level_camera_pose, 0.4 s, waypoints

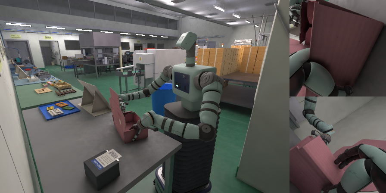R -175 467 1026, 12 69 -71, 30 -71 -64, 51, tips 13 7 105, 18 71 106, 4 71 106. L -85 522 772, -46 86 -22, 44 0 -90, 34, tips 13 -16 104, 18 -63 105, 3 -62 105. Base. Camera 545, 0 31 95, 100 1 0
R456617506512569429530429436051t500500500i500500500m500500500 L479630443454586478544500410034t500500500i500500500m500500500 B500500500

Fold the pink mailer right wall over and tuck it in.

R461614495501587451539454420050i499500500 L479632443452585477544501410034t500500501i500501500
